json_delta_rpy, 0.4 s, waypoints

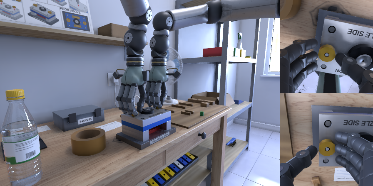R 511 -12 877, -1 5 -100, -12 99 5, 29, tips 0 -24 145, 23 23 146, 0 22 147, -23 22 146. L 510 120 877, 0 5 -100, 10 -99 -5, 28, tips 0 24 145, 23 -23 146, 0 -22 147, -23 -22 147. Base. Camera 116 492 1017, 69 -70 -15, -71 -70 -2

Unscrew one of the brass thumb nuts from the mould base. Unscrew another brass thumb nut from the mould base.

{"right": {"position": {"x": 0.6, "y": -3.7, "z": -6.8}, "rotation": {"roll": -0.1, "pitch": 0.0, "yaw": -6.3}, "grip": 0.12, "thumb": {"thumb_x": 0.0, "thumb_y": 11.0, "thumb_z": -2.8}, "index": {"index_x": 0.0, "index_y": -7.1, "index_z": -1.0}, "middle": {"middle_x": 0.0, "middle_y": -7.6, "middle_z": -1.5}, "ring": {"ring_x": 0.0, "ring_y": -8.2, "ring_z": -1.0}}, "left": {"position": {"x": 0.2, "y": -1.9, "z": -5.8}, "rotation": {"roll": -0.1, "pitch": 0.1, "yaw": -5.9}, "grip": 0.07, "thumb": {"thumb_x": 0.0, "thumb_y": -10.7, "thumb_z": -2.5}, "index": {"index_x": 0.0, "index_y": 8.2, "index_z": -1.0}, "middle": {"middle_x": 0.0, "middle_y": 7.2, "middle_z": -1.5}, "ring": {"ring_x": 0.0, "ring_y": 6.6, "ring_z": -1.0}}, "base": {"forward": -0.2, "left": 0.0, "turn_left": 0.0}}
